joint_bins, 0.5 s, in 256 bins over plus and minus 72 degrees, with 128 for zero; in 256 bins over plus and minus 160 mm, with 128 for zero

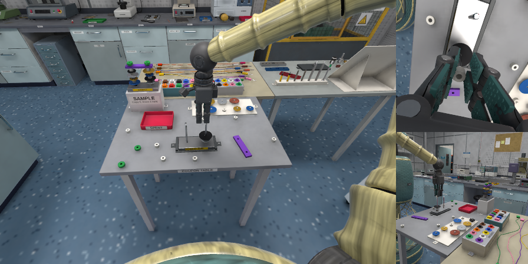R joints 142 36 35 116 -58 -60 -25, 657 -197 160, 1 0 -100, 97 -24 1, 18. Torso joints 522. Camera 130 -24 596, 70 -20 -68, -28 -96 0

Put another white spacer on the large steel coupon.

127 128 128 128 126 128 129 24 128
